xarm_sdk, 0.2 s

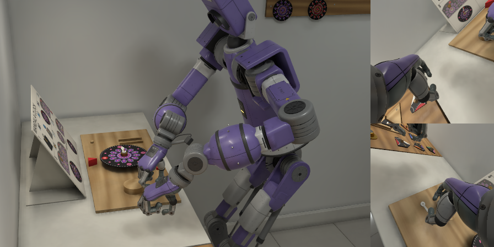R 412 163 40, -1 -1 -100, 86 50 -2, 13, tips 18 27 107, 18 67 108, 6 43 74, -10 40 66. L 450 402 85, 0 0 -100, -96 27 0, 13, tips 17 -28 106, 18 -67 107, 6 -44 74, -10 -40 66. Base. Camera 727 1611 921, -26 -88 -40, -96 27 3
right.set_servo_cartesian([412.5, 163.4, 40.4, -179.1, 0.2, 120.2])
right.set_gripper_position(112)
right.move_thumb(17.8, 27.2, 106.6)
right.move_index(17.7, 66.5, 107.9)
right.move_middle(6.5, 43.3, 74.3)
right.move_ring(-9.9, 40.2, 65.5)
left.set_servo_cartesian([449.8, 402.0, 85.3, 179.8, 0.0, -105.6])
left.set_gripper_position(112)
left.move_thumb(17.2, -27.7, 106.5)
left.move_index(17.5, -66.9, 107.5)
left.move_middle(6.5, -43.8, 74.4)
left.move_ring(-9.9, -40.3, 66.1)
base.move(0.0, 0.0, 0.0)

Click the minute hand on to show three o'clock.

right.set_servo_cartesian([408.6, 181.3, 33.4, -179.8, 0.0, 121.5])
right.set_gripper_position(115)
right.move_thumb(17.7, 27.2, 106.6)
right.move_index(17.9, 66.6, 107.4)
right.move_middle(6.5, 43.3, 74.4)
right.move_ring(-10.4, 40.2, 65.3)
left.set_servo_cartesian([449.9, 401.5, 85.4, 179.8, 0.0, -105.7])
left.set_gripper_position(114)
left.move_thumb(17.0, -27.8, 106.4)
left.move_index(17.5, -66.9, 107.4)
left.move_middle(6.4, -43.9, 74.5)
left.move_ring(-9.9, -40.0, 66.6)
base.move(-0.1, -0.1, 0.0)
